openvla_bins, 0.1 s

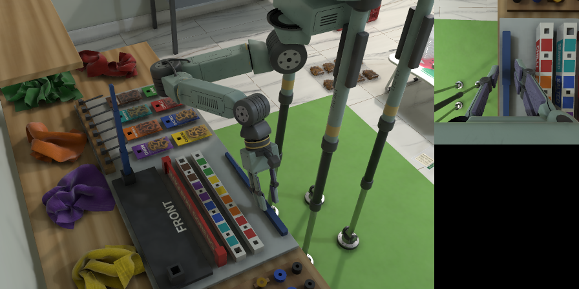R 132 142 1198, 19 93 33, -89 30 -33, 31. Base. Camera 1742, 0 -73 -68

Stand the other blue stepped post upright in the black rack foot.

127 132 131 128 128 128 65 128 128 128
